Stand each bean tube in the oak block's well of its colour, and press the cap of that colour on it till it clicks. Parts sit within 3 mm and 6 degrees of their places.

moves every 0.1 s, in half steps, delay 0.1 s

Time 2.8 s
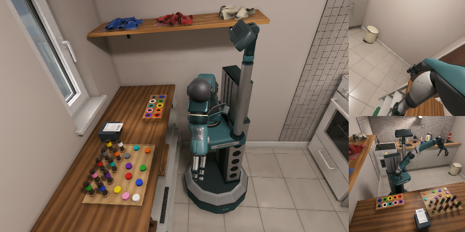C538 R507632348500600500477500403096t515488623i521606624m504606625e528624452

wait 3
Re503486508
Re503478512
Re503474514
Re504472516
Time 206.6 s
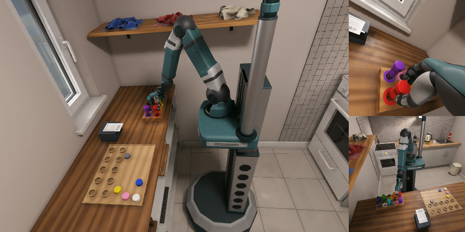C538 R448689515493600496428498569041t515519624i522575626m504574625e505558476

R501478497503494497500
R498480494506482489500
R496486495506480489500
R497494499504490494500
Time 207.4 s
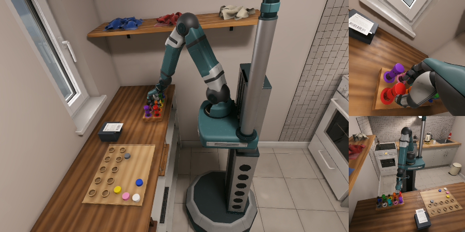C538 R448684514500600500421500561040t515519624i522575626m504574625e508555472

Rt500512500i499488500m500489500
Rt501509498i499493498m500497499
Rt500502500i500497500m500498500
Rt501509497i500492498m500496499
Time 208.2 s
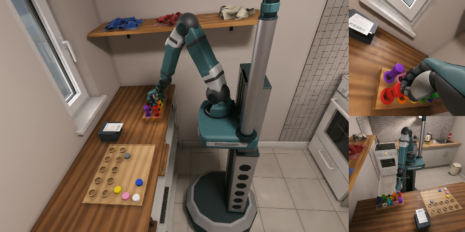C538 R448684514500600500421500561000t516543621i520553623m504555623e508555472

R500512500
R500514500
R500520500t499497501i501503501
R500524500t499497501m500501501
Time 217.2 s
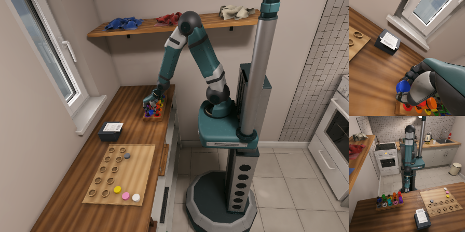C538 R444682494500600499412501547029t516524625i522568626m504569625e510552464

R516480614503526501500
R516480614503524501500
R516480614502522499500
R516480614500522500500
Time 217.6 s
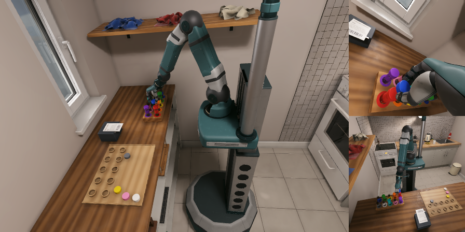C538 R447677518500600500423500563029t516524625i522568626m504569625e512553470

R516482614500520500500
R516482614502518499500
R517482612502518499500
R516486610502516499500
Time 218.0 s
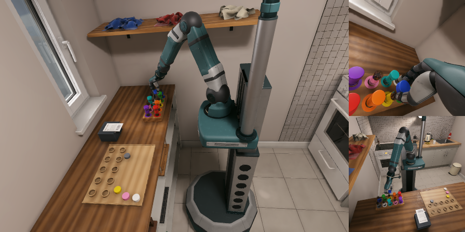C538 R450673542500600499433501574029t516524625i522568626m504569625e512556478

R515498608502516499500
R514514600500514500500
R511534577502510499500
R510548552503506501500
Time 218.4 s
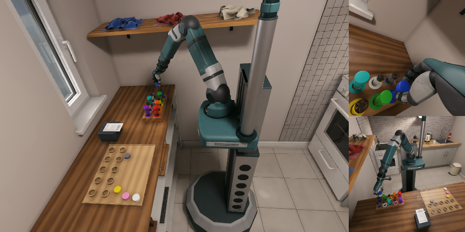C538 R452673565501600499442501582029t516524625i522568626m504569625e510562489

R507548527503504501500
R504536511
R501520504
hold
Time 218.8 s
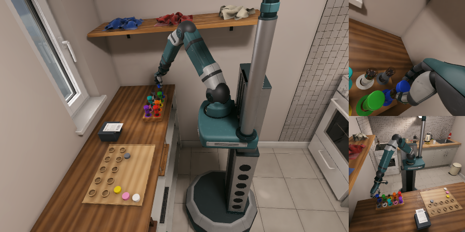C538 R453682572500600500445500584029t516524625i522568626m504569625e508569497

hold
hold
hold
R503508497
R504514494
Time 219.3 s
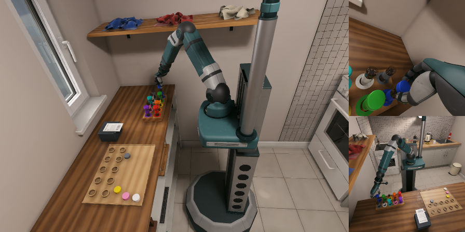C538 R454684572500600500445500584029t516524625i522568626m504569625e507569497

R503512497
R502508499
R502508499
R500510500
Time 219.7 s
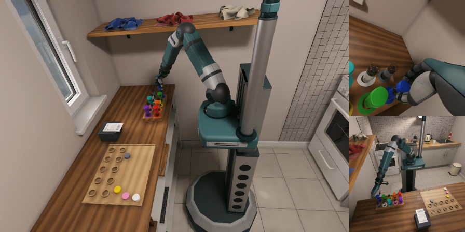C538 R454686571500600500445500584029t516524625i522568626m504569625e507570498

R500514500
R500516500
R500510500
Rt500509498i499494498m501498499
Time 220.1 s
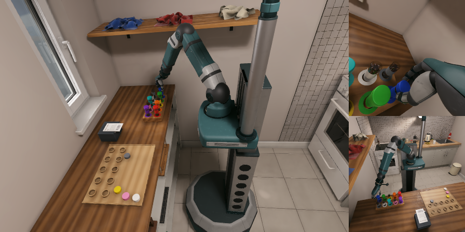C538 R454689571500600500445500584029t516524625i522568626m504569625e506571499

hold
hold
Rt500507499i499495500
Rt500502500i500498500m500499500
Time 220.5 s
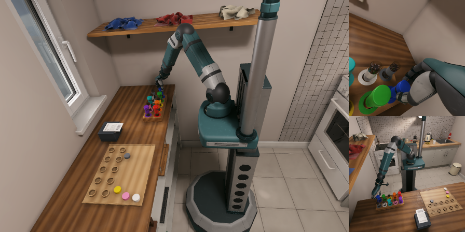C538 R454689571500600500445500584029t515524625i521568625m505569625e506571499

Rt500499500i500501500m500501500
Rt500497500i500503500m500503500
Rt500495500i500505500m500505500
hold
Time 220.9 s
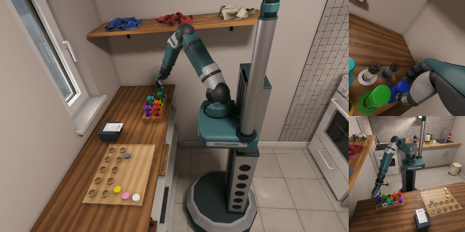C538 R454689571500600500445500584034t515522625i521571626m505571625e506571499

hold
Rt500499500
hold
R500490500t500501499
R500480500
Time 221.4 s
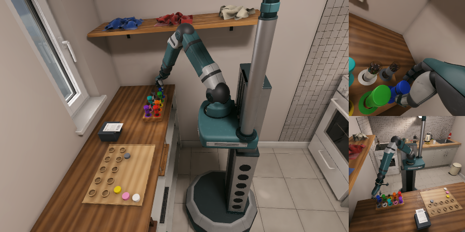C538 R454689571500600500445500584040t515519625i521574626m505574625e506571499

R500480500
R500484500
R500490500
hold
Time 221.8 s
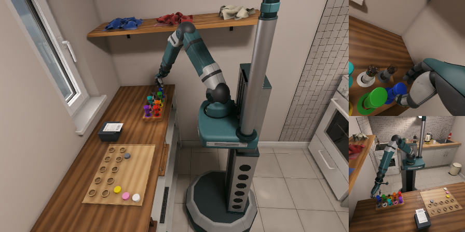C538 R454684572500600500445500584039t515520624i521574626m505574625e507569498

hold
Rt500505500i500493499m500494500
Rt500511500i500487499m500488500
Rt500511500i500488500m500488500
Rt500509500i500496500m500495500
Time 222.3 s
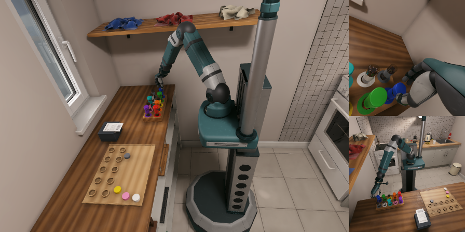C538 R454684571500600500445500584028t515524624i521567625m505568625e507569497

Rt500502500i500497500m500496500
Rt500502500
Rt500502499i500497499m500498499
Rt501514496i499490497m500495498
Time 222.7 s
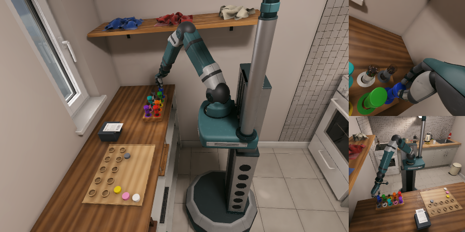C538 R454684571500600500445500584013t515532624i521560625m505560625e507569497

Rt500503499i500498499m500498499
R500506500t501510497i500494498m500496499
R500512500t499493502i500505502m499502501
R500514500t500501500i500499500m499500500
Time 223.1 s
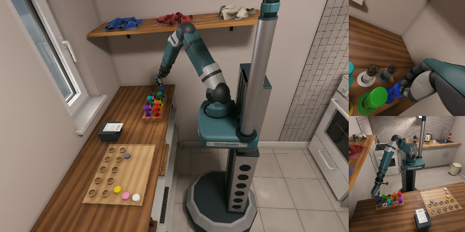C538 R454686572500600500445500584000t516541622i521554623m504556624e507570498

R500516500t499492503i500507502m500504502
R502522499t499492503i500507502m500504502
R502526499t499491503i500508502m500505502
R502528499t499490503i501508503m500506503
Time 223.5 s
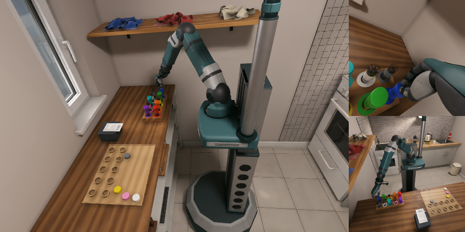C538 R454686572500600501445499584002t516539623i521556624m504557624e507570498

R502530499t499488503i501508503m500506503
Rt499487503i501508503m500506503
Rt498487504i501509503m500506503
R503532497t498486504m500507503
Rt498485503i500510502
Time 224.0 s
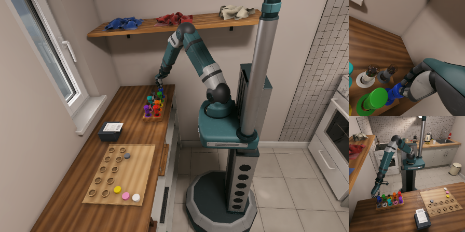C538 R454686572499600501445498584005t516538623i521557625m504559625e507570498

Rt498484503
R503530497t498479502i500504499m499510502
R503514497t498465500i500511498m499520501
R502494495t498462499i500510499m499523501
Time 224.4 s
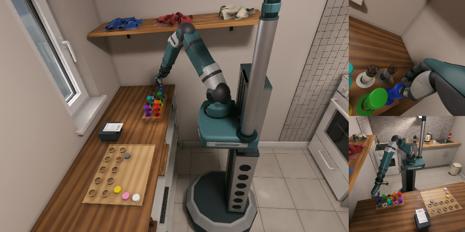C538 R454685572499600501445499584012t516536624i521567626m504560625e507570498

R500466489500498500500t499471497i500507500m500511499
R495438472500496500500t501502499m501500499
R488446442500492500500t501515501m501496500
R479466420500488500500t501516501
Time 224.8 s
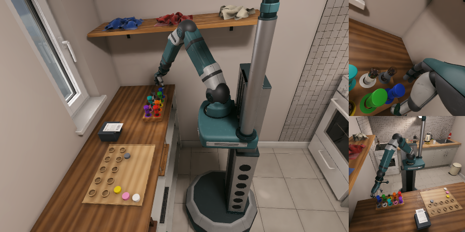C538 R454679568500600500444500583062t514501623i521577626m504580625e509566494

R473486405500484500500
R474500396500482500500t500504500
R472510393500482500500
R470514393498480501500
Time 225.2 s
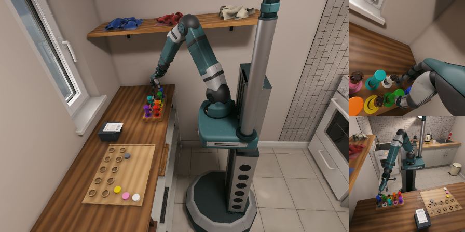C538 R449675549500600501435500576045t515516624i521577626m504577626e510559483

R469514394497480499500
R470514393497478499500
R470516393500478500500
R470516392498476501500
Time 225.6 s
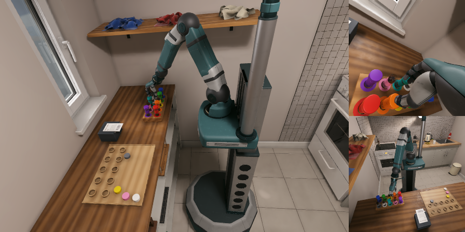C538 R443678526501600500424500565044t515517624i521577626m504577626e509556474

R469514390498476501500
R470514392498476501500
R470514392498474501500
R470514392498474501500
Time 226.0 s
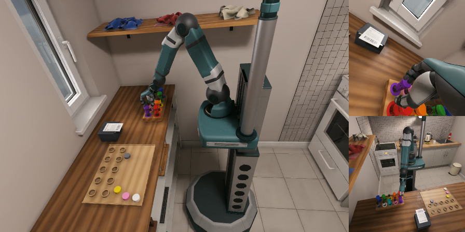C538 R438681503500600500413500550044t515517624i521577626m504577626e506555467

R469514390498474501500
R469516390498472501500
R469514390500472500500
R471514389498472501500
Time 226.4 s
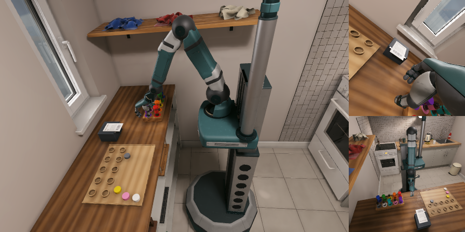C538 R432684480500600500405500531044t515517624i521577626m504577626e502555461

R471514389498472501500
R471514389498472501500
R471516389498474501500
R471514389498474501500
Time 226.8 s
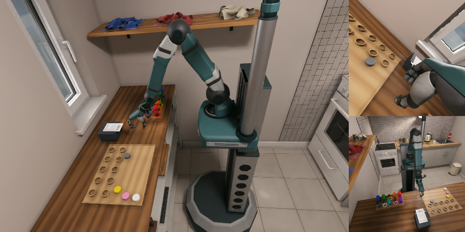C538 R426687457500600501401500511044t515517624i521577626m504577626e497557453

R473514388498474501500
R473514388498474501500
R471514389498476501500
R471514389498476501500
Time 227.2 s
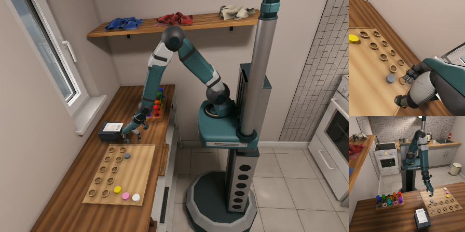C538 R420690434500600500400500491044t515517624i521577626m504577626e492560444

R473514390500478500500
R473514390500478500500
R473514390498480501500
R473516390498482501500
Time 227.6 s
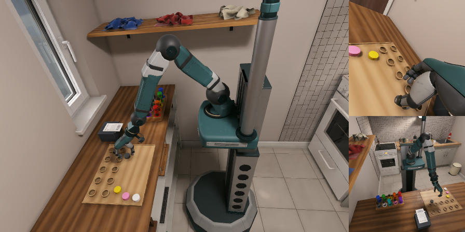C538 R414693411500600501403500474044t515517624i521577626m504577626e486566434

R474518392498482501500
R476522396500482500500
R479526409500486500500
R484528427498490501500
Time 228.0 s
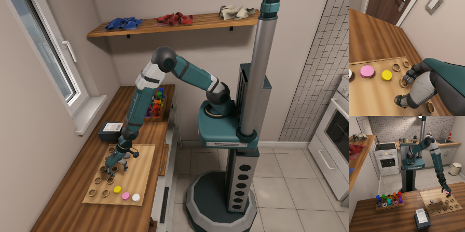C538 R409697388501600500408501461044t515517624i521577626m504577626e481573424

R489528451498494501500
R496526474498496501500
R500516489
hold
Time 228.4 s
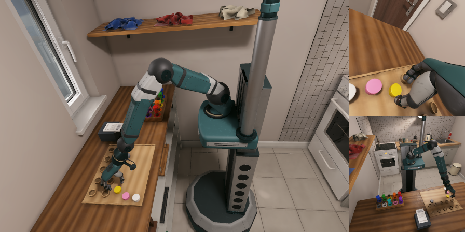C538 R406703377501600500410501455044t515517624i521577626m504577626e478581417

R500500500
hold
R500502500i500498500m500499500
R503512501t500504499i500496499m500498499
R503520501t501500500i500499500m500499500
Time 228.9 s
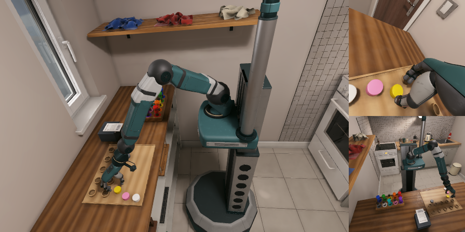C538 R406704377500600500411500455044t515517624i521576626m504576626e477581417

R501526502t500501500m500499500
R500528500
R500526500
R500518500
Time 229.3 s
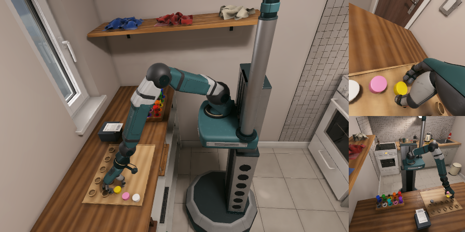C538 R406710377500600500411500455041t515519624i521575626m504575625e475585416

R501510502
hold
hold
Rt500504500i500494500m500495500
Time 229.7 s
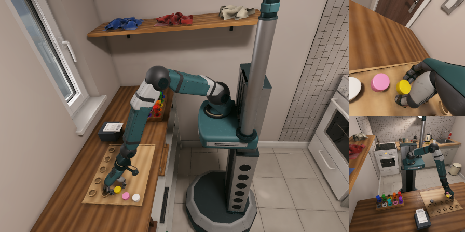C538 R407712377500600500411500455041t515519624i521575626m504575625e474587415

hold
Rt500504500i500494500m500495500
Rt500504500i500494500m500495500
Rt500499500i500498500m500495500
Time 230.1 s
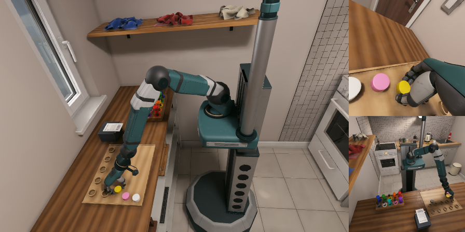C538 R407712377500600500411500455032t515522624i521569626m505569625e474587415

Rm500495500
Rt500504499i500496499m500500499
Rt501510498i499493498m500500499
Rt500508499i500495499
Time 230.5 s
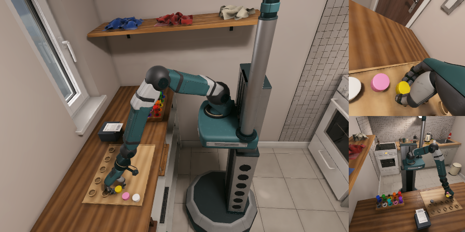C538 R406712377500600500411500455031t515521624i521567626m504567625e474587415

hold
hold
R500480500t501506499i499495499
R500462506500500500500
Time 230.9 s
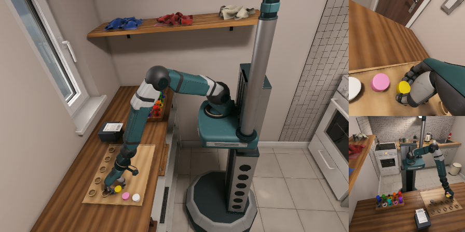C538 R407712377500600500411500455030t515522624i522567626m504567625e474587415

R507452529500504500500
R516452556500508500500
R521460580500512500500t501507499
R526468597500516500500i500494499
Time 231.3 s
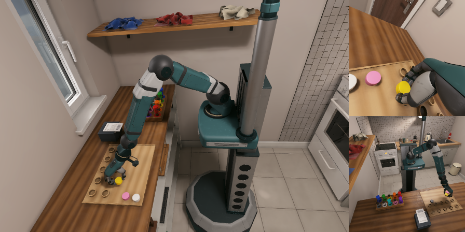C538 R409702385500600500409500459030t515522624i521567626m504567625e479578420

R528476603502518499500t501508499m500498500
R527480605502518499500i500493498
R526482608502520499500
R526482608502520499500m500498499
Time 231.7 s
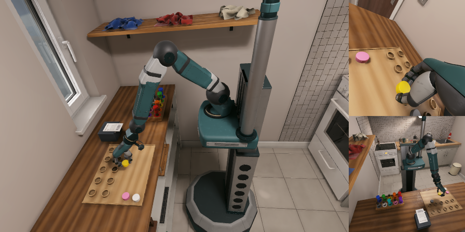C538 R415696407500600500404500472029t515523624i521567626m504567625e484569431

R528482607502522499500t501509498
R529484609500524500500
R527484610500524500500
R525482611502524499500
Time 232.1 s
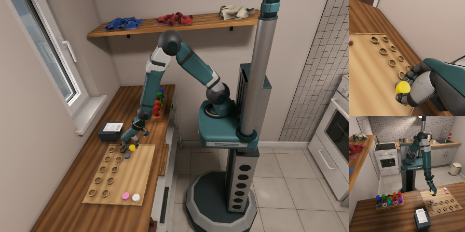C538 R421693430500600499401499489029t515523624i522567626m504567625e489563441

R527484612501526497500
R529484611501526497500
R527482610502526499500
R527482612500528500500
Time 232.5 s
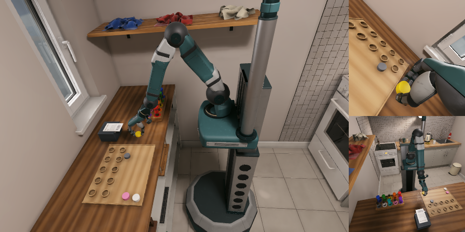C538 R427689453500600500400500508029t515523624i522567626m504567625e495558451

R528484614500528500500
R528484614502528499500
R530482613502528499500
R529482611502528499500
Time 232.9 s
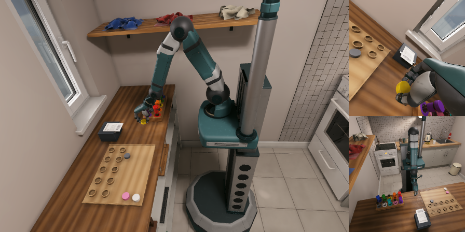C538 R433685476500600499404500529029t515523624i522567626m504567625e501555459

R529482611502528499500
R528482614502528499500
R530482613502528499500
R532482612502526499500
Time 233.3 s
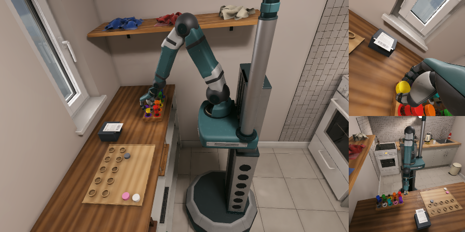C538 R439681499500600499413500549029t515523624i522567626m504567625e507554465

R530482613502526499500
R530484613500526500500
R532488612502524499500
R531492610502522499500
